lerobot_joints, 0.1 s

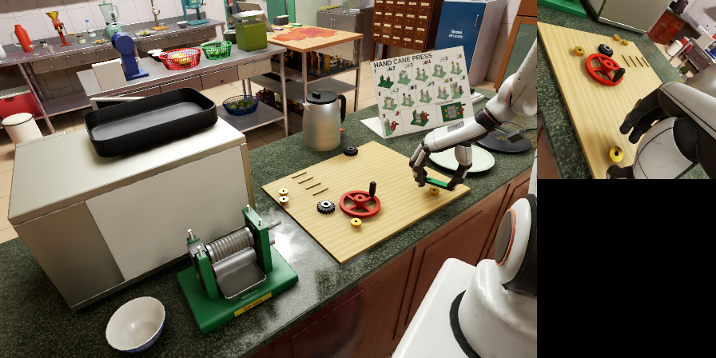R joints 76 31 107 29 66 -144, 305 -443 61, 0 1 -100, 95 31 0, 52, tips 22 28 177, 30 104 178, 6 98 178, -17 100 173, -39 107 155. Torso joints 507. Base. Camera 124 412 626, 58 -59 -56, -75 -66 -9
{"j1.pos": 76.1, "j2.pos": 31.1, "j3.pos": 106.9, "j4.pos": 28.7, "j5.pos": 65.7, "j6.pos": -143.9, "grip.pos": 38, "thumb_x.pos": 21.6, "thumb_y.pos": 28.0, "thumb_z.pos": 176.7, "index_x.pos": 29.5, "index_y.pos": 103.6, "index_z.pos": 178.1, "middle_x.pos": 5.7, "middle_y.pos": 98.2, "middle_z.pos": 177.9, "ring_x.pos": -17.4, "ring_y.pos": 99.9, "ring_z.pos": 172.8, "little_x.pos": -39.0, "little_y.pos": 107.0, "little_z.pos": 155.1, "t1.pos": 507.1, "forward.pos": 0.0, "left.pos": 0.0, "turn_left.pos": 0.0}

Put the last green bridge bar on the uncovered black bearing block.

{"j1.pos": 76.1, "j2.pos": 31.0, "j3.pos": 106.9, "j4.pos": 28.7, "j5.pos": 65.6, "j6.pos": -143.8, "grip.pos": 28, "thumb_x.pos": 21.6, "thumb_y.pos": 38.0, "thumb_z.pos": 176.7, "index_x.pos": 29.5, "index_y.pos": 98.6, "index_z.pos": 178.1, "middle_x.pos": 5.7, "middle_y.pos": 95.3, "middle_z.pos": 178.0, "ring_x.pos": -17.4, "ring_y.pos": 94.9, "ring_z.pos": 172.8, "little_x.pos": -39.1, "little_y.pos": 102.0, "little_z.pos": 155.1, "t1.pos": 507.0, "forward.pos": 0.0, "left.pos": -0.1, "turn_left.pos": 0.0}
